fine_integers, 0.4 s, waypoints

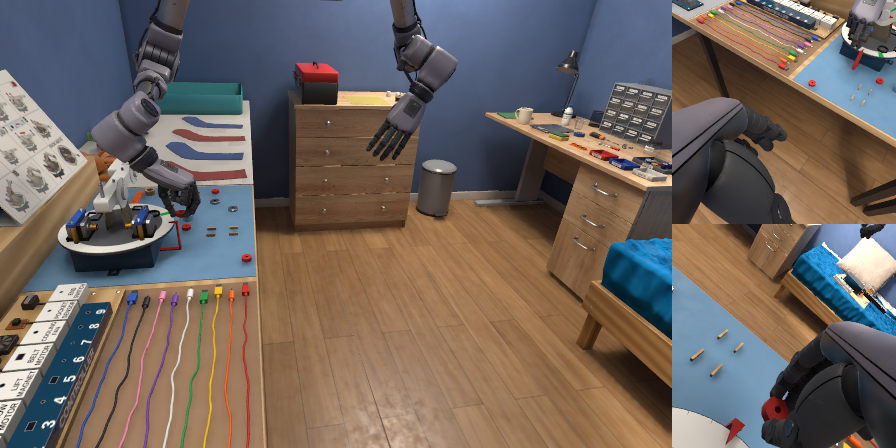R 267 -300 116, 1 1 -100, -9 100 1, 16, tips 15 28 125, 22 60 126, 5 57 126, -12 43 56, -28 39 51. L 180 211 269, -53 -26 -81, -77 55 32, 96, tips 15 12 123, 26 -105 124, 5 -106 125, -16 -106 122, -40 -102 103. Base. Camera 1215 -127 568, -87 19 -46, 19 98 5
26668,-29976,11584,-1453,31289,135,1578,1514,2782,12491,2160,6013,12558,500,5707,12556,-1181,4320,5563,-2759,3943,5106,17981,21071,26853,12500,-21778,-467,9600,1504,1199,12309,2592,-10543,12443,500,-10620,12530,-1612,-10634,12168,-3973,-10203,10318,0,0,0

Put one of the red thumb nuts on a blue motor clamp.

31257,-37060,15800,-6529,30786,496,98,1701,4743,11905,2060,5005,12240,500,4809,12156,-1164,4353,5553,-2737,3946,5088,17986,21071,26852,12552,-21748,-474,9600,1500,1194,12310,2592,-10540,12445,500,-10616,12531,-1612,-10633,12168,-3972,-10201,10319,7,-7,0
